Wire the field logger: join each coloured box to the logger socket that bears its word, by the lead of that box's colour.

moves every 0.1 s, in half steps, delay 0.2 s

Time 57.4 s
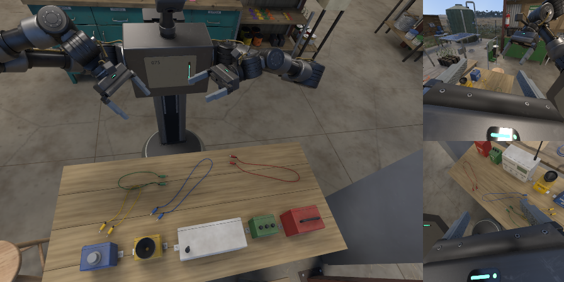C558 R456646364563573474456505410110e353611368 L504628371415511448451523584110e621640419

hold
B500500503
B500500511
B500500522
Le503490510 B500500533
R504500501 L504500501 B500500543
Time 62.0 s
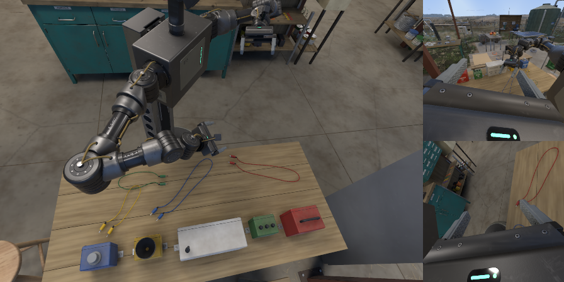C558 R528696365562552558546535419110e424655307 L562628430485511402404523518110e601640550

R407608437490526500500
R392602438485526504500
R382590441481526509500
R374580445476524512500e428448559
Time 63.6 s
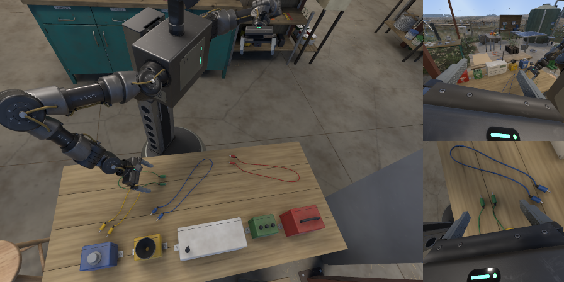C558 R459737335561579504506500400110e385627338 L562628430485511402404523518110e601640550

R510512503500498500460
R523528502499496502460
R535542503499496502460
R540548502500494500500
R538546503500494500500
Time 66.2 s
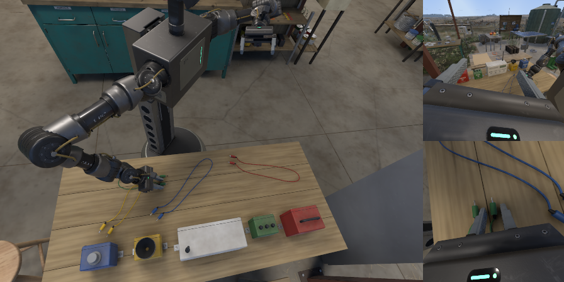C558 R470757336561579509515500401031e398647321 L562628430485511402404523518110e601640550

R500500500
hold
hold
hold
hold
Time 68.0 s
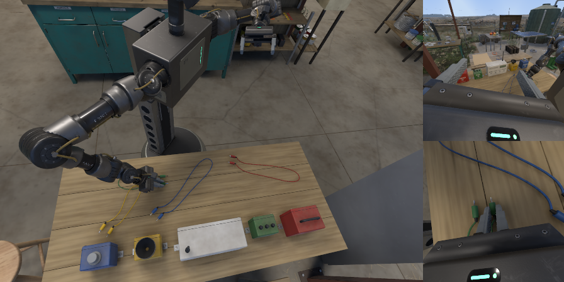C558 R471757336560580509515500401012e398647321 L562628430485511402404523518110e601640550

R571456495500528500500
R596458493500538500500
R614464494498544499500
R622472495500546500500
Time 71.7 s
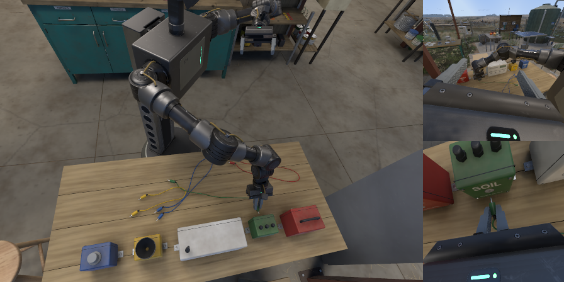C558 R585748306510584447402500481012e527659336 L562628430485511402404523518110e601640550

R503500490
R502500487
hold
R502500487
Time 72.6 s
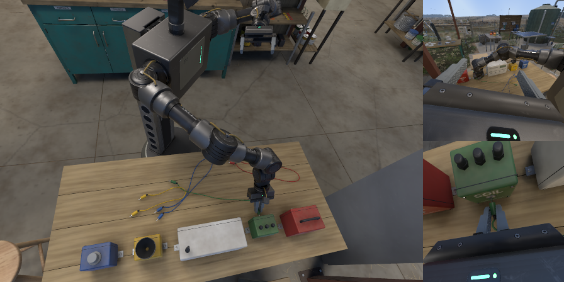C558 R586748304510585448402500481013e527659336 L562628430485511402404523517110e601640550

R498498506487500498500
hold
R500498500
R500500493
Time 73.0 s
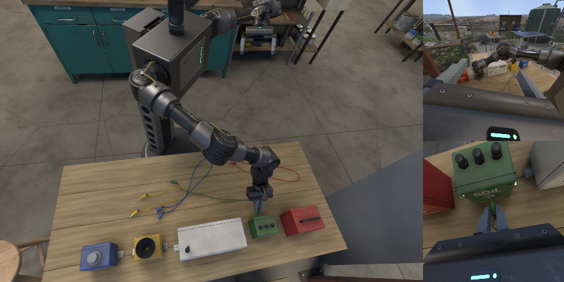C558 R586748305511580441402500481013e528659337 L562628430485511402404523518110e601640550

R500502490
R501500488
R503500490
R500500490
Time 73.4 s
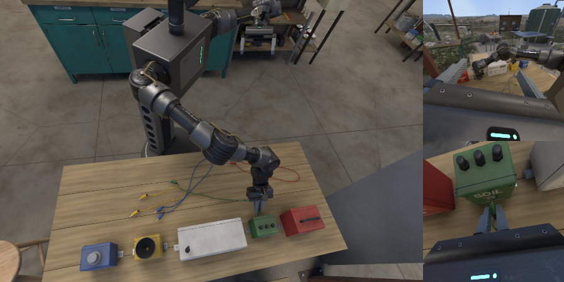C558 R586748303512580442402500481013e527659337 L562628430485511402404523518110e601640550

hold
hold
R501500488
R502500484
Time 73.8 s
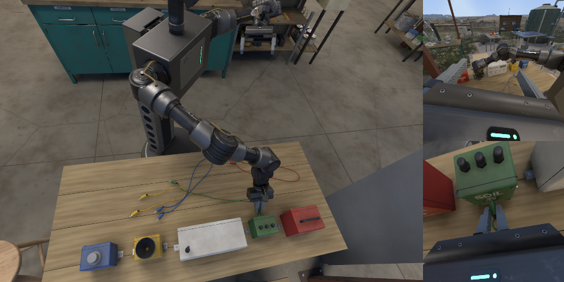C558 R586748303511581442402500481013e527660337 L562628430485511402404523517110e601640550

R503500480
R503500480
R503500475
R503500472
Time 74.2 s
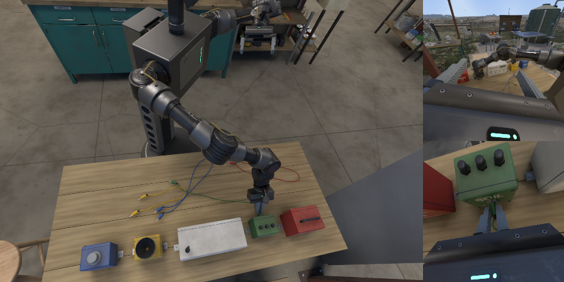C558 R586748302511581443402500481013e527660337 L562628430485511402404523517110e601640550

R503500475
R503500480
hold
hold
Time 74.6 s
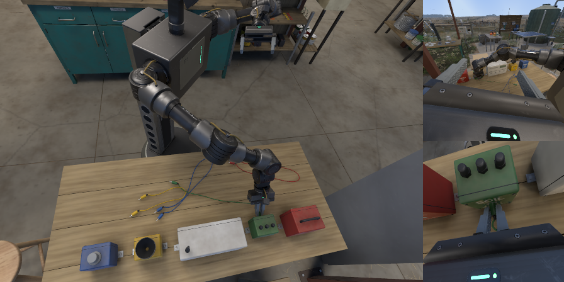C558 R587748301511581443402500481013e527660337 L562628431485511402404523517110e601640550

R501500488
R498500496
R497500500
R498500503
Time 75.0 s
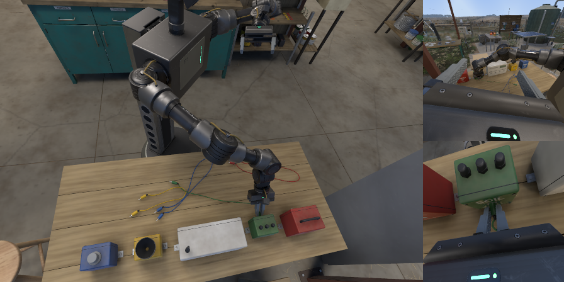C558 R587748301511581442402500481013e527660337 L562628430485511402404523518110e601640550

hold
hold
R496500505499500502518
hold
hold
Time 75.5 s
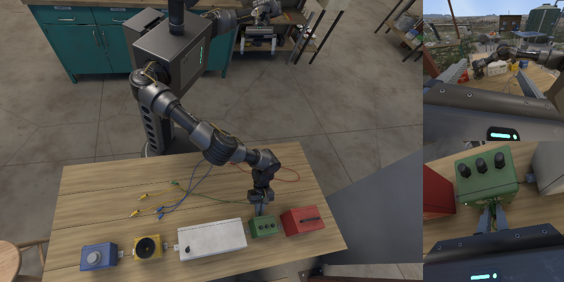C558 R587748301511580441402500481013e527660337 L562628430485511402404523518110e601640550

R498498503500500500500
hold
R500500500
R496494505
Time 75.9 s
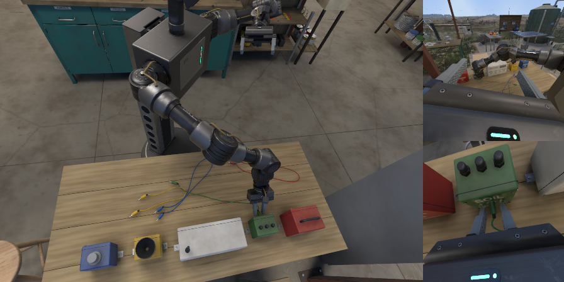C558 R586748301511580441402500481031e527660337 L562628430485511402404523518110e601640550

R493478512e498472493
R480456520498492499500
R463438527496478499500
R440424525496466499500
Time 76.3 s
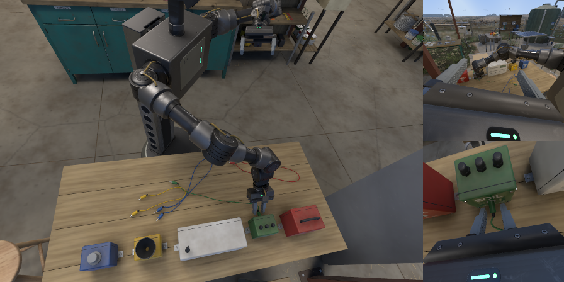C558 R586745303512580441402500480031e526655335 L562628430485511402404523518110e601640550

R420418521495458496500
R404418517495454496500
R398422515495452496500
R393426511495452496500
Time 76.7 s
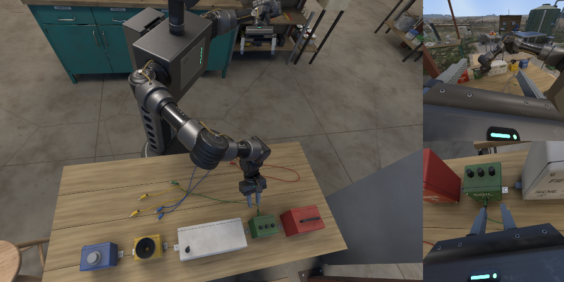C558 R572729308528577443410501456031e506639319 L562628430485511402404523518110e601640550

R393428508494452495500e314474436
R389430506494452495500e290498449
R387434502496452495500e264532467
R386436501496452495500e245568493
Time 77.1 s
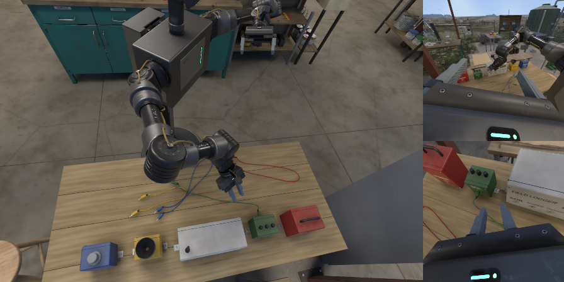C558 R550714310549574453431500428031e469634306 L562628430485511402404523518110e601640550

R386436501496450492500
R387438499496450492500
R387438499499452492500e320632574
R392442498499454492500
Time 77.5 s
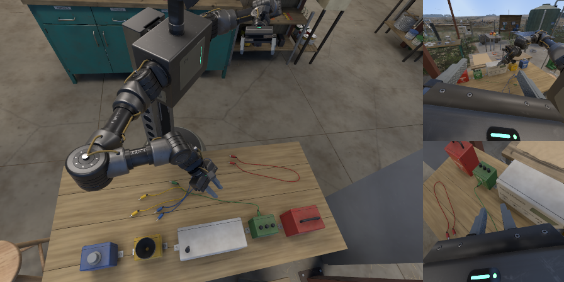C558 R526700310565570471459501409031e419652309 L562628430485511402404523518110e601640550

R404450499500458493500
R420460498499464494500e442542549
R435468497500472497500e457512535
R451474496500480497500e466496527
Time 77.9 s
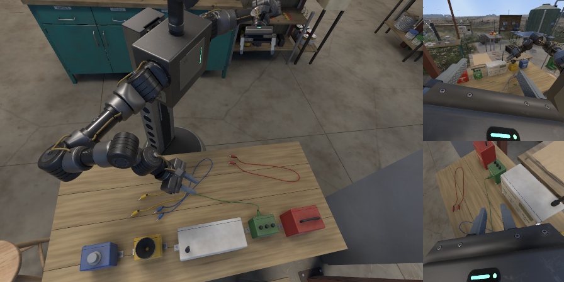C558 R505689310575566493489501401031e398671323 L562628430485511402404523518110e601640550

R465480497500486497500e477494518
R478490499500490500500
R491496499500496500500
hold
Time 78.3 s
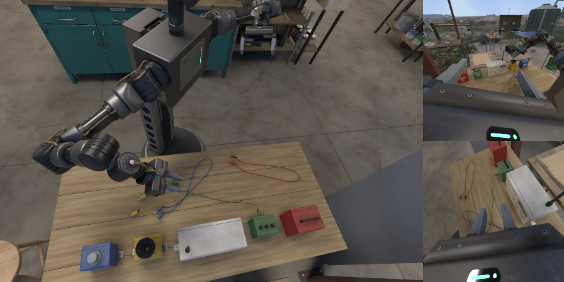C558 R496684310577564503503500400031e393670327 L562628430485511402404523518110e601640550

hold
hold
B500500498
B500500490
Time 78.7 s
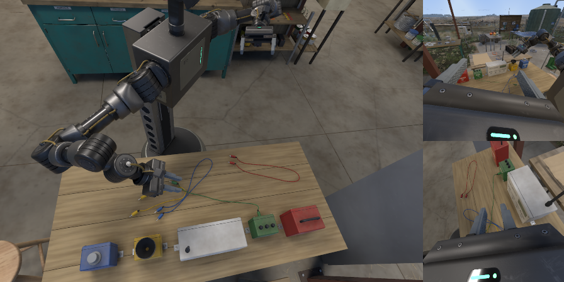C558 R495684310577564503504501400031e393670327 L562628430485511402404523518110e601640550

B500500479
R497500500 Le494488508 B500500467
B500500456
R496500499 L497498498 B500500447
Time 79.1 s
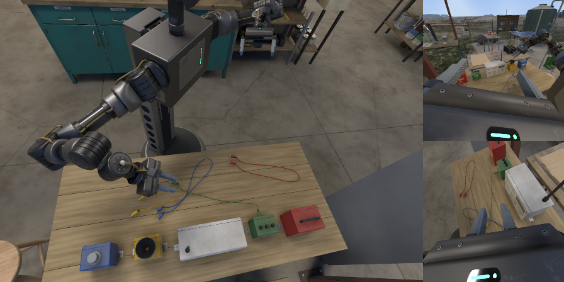C558 R487684309576564499499501400031e385670331 L560628425479511403405523523110e605639543

Le504508491 B500500440
B500500433
R500500500 B500500427
B500500423
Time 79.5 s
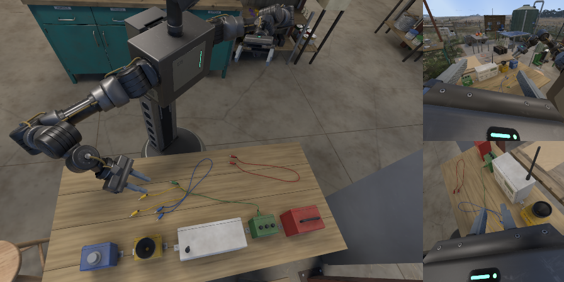C558 R459684308575564486481501402031e364670348 L552628409463511408411523539110e617640518

R497500500 B500500420
B500500419
B500500420
L500500500 B500500423
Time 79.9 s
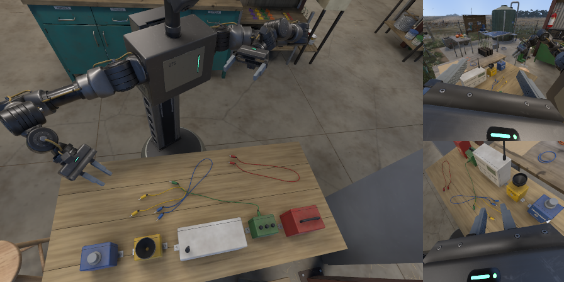C558 R423684314570564469459501409031e340670376 L537628391442511419422523559110e626640482

B500500426
B500500432
B500500439
B500500446
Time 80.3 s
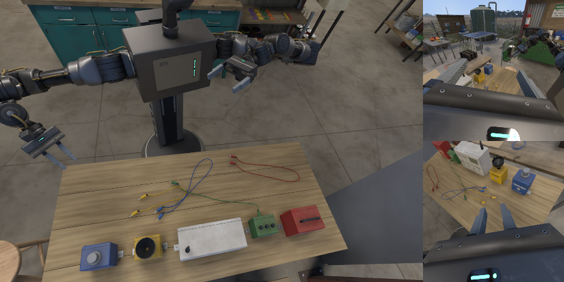C558 R392684328562564454440501420031e324670406 L520628378426511434437523574110e626640447

R503498500 B500500456
B500500466
L503500502 B500500478
R503500500 Le503492510 B500500489
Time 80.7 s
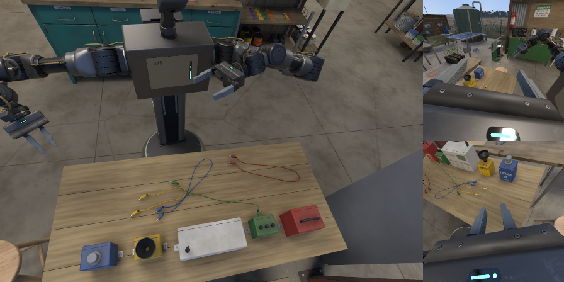C558 R374684340555564446430501429031e317670426 L507628372418511444448523582110e622640426

R504500498 L504500501e500504500
hold
hold
hold
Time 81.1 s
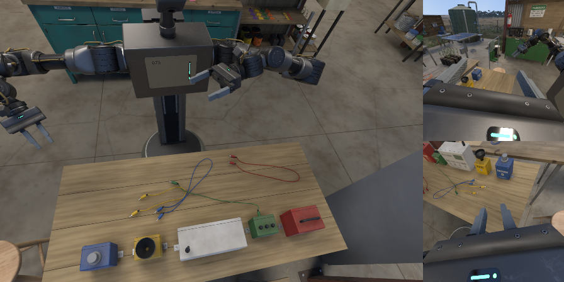C558 R372684341554564445428501430031e317670429 L506628372417511446449523583110e622640423

hold
hold
hold
hold
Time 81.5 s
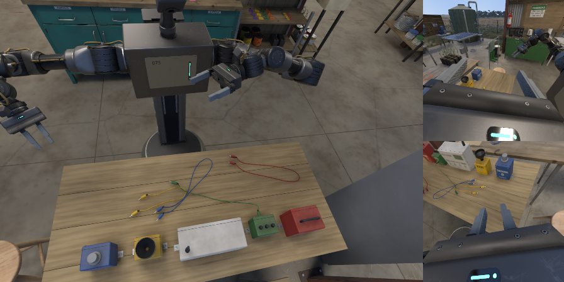C558 R372684341554564445428501430031e317670429 L506628372417511446449523583110e622640423

L495516494501500498493e499480509
L485534487505500496486e496460509
L476554478508498493500e488466489
L470570470509496491491e479488460
L464590461513496489500
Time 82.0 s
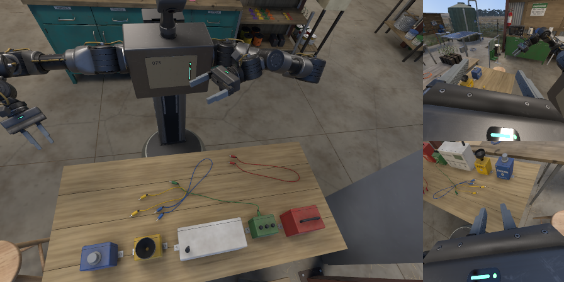C558 R372684341554564445428501430031e317670429 L504632370417514446449522583096e621635423

L460602456515498489493
L456608455517498487500
L455608457515496486493
L455608457515496486500e445534426
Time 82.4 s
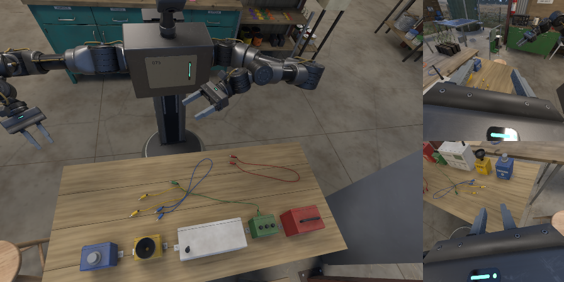C558 R372684341554564445428501430031e317670429 L496652361420525446449518584081e613640408

L456604458514496488493e445538433
L456606458515496486500e445540440
L458606459515496486492e440544439
L456606458515496486500e440546444
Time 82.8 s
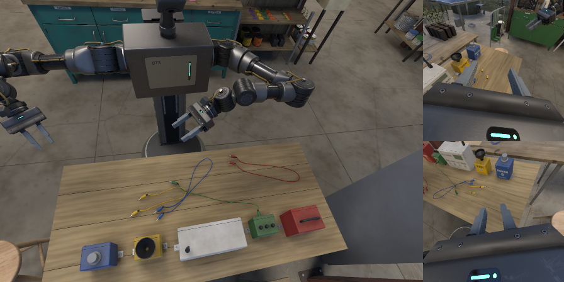C558 R372684341554564445428501430031e317670429 L487674352424538448449514585067e601648393

Re500500500 L456604458514496488493e437546451
L456608458515496489500e436546456
L456608458515496489493e432550461
L456604455514496488500e430546464
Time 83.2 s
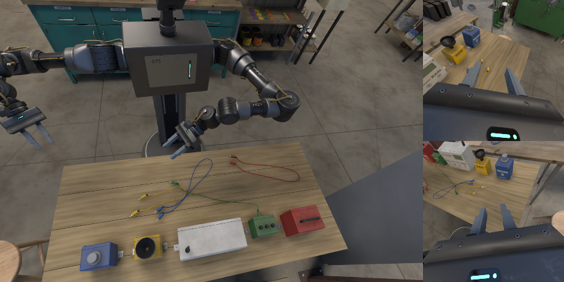C558 R372684341554564445428500430031e317670429 L477697343430551451448509585052e588659382

L456606458515496486493
L458606459515496486500
L457604461514496488493
L461596465513496489500
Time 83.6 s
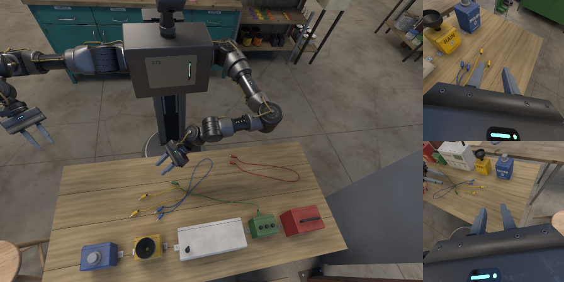C558 R372684341554564445428501430031e317670429 L468720334436562455446505584038e572668375

L465584470511498491500
L473566476510498493500
L479552482508498493500
L487536488
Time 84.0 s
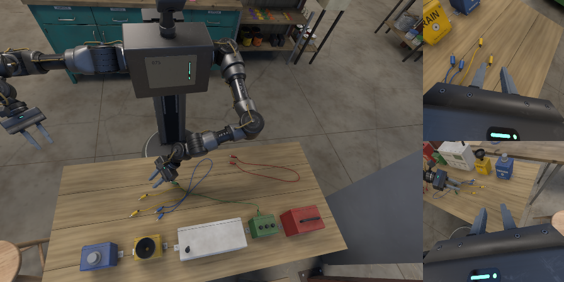C558 R372684341554564445428501430031e317670429 L460739327441571461445501583031e558676372

L491524491
hold
L500504500
hold
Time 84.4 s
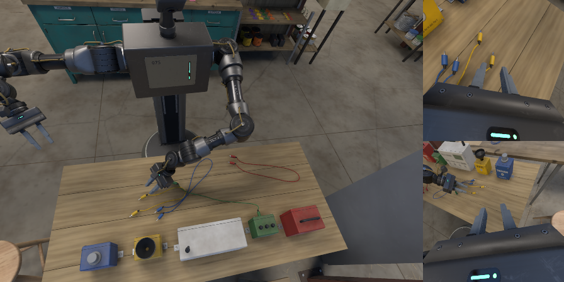C558 R372684341554564445428501430031e317670429 L457746324443573462444500583031e553679372

hold
L495508494500498500500
L487518488
L480530483500498500500
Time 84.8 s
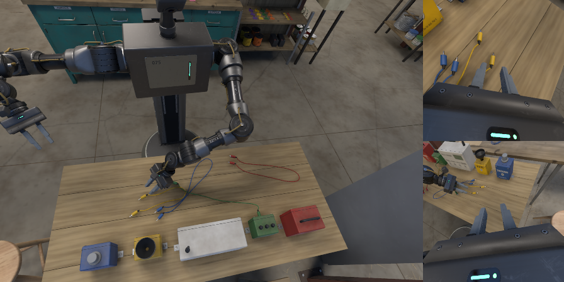C558 R372684341554564445428501430031e317670429 L457747324444573462444500583031e552679372

L475534480500498500500
L479534482500498500500
L483530485500498500500
L490522490
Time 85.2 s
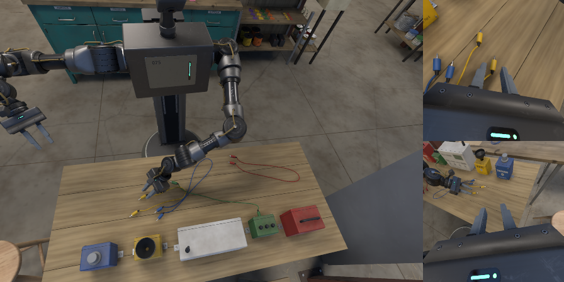C558 R372684341554564445428501430031e317670429 L452754320444573461443500582031e545683372

L494514495500498500500
hold
L500502500
hold
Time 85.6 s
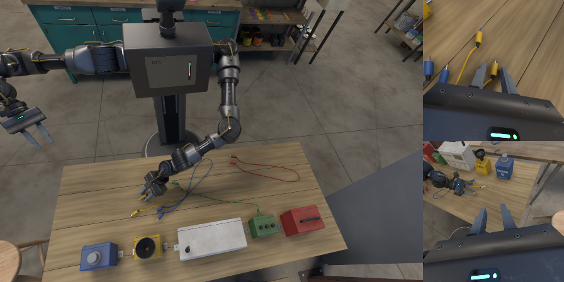C558 R372684341554564445428501430031e317670429 L450757319445573461442500581031e542686373

L500500500500500500469
L500500500
hold
hold
hold
